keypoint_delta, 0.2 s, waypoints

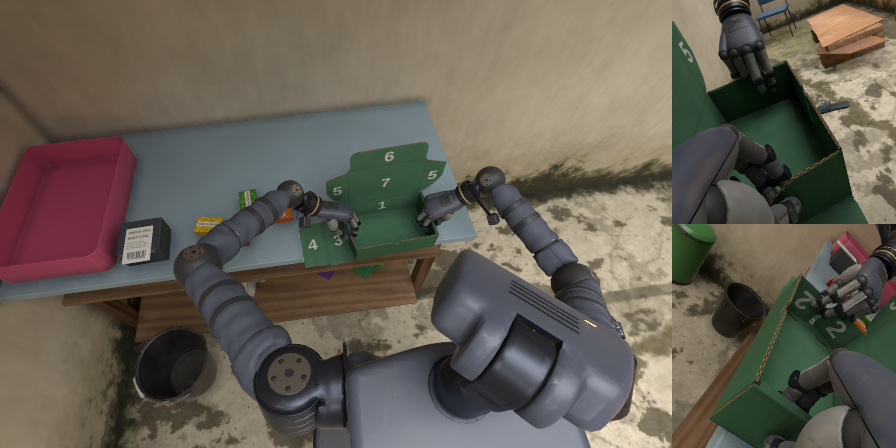R 258 932 563, -14 99 3, -97 -13 -18, 6, tips 14 36 123, 23 56 124, 6 57 122, -10 43 54, -22 42 51. L 12 923 523, 24 93 -27, -95 17 -26, 0, tips 17 -46 122, 21 -60 124, 4 -58 121, -10 -40 66, -21 -39 60. Base. Camera 972, -2 85 52, 100 2 0

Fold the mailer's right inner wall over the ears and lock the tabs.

R500502506494499495506501497t502513496i499497499m500500500r500499502l501499501 L501503504500500500500500500t501486493i500507498m501506498r500500499l500500500 B500500500
